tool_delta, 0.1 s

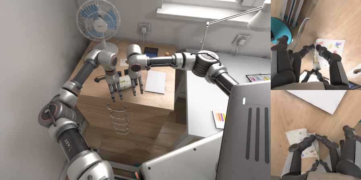R -1 709 534, 1 100 -4, 30 -4 -95, 0, tips 0 -11 144, 23 80 144, 0 6 147, -23 80 144. L -123 708 492, 2 100 -4, -30 4 95, 0, tips 0 8 145, 23 -81 144, 0 -9 147, -23 -78 145. Base. Camera 754, 1 83 56, 100 -1 0

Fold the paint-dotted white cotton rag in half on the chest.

R500500499500500500501t500510495i500498501m500483492r500498501 L500501499500500500500t500488494i500502501m500518491r500500500 B500500500
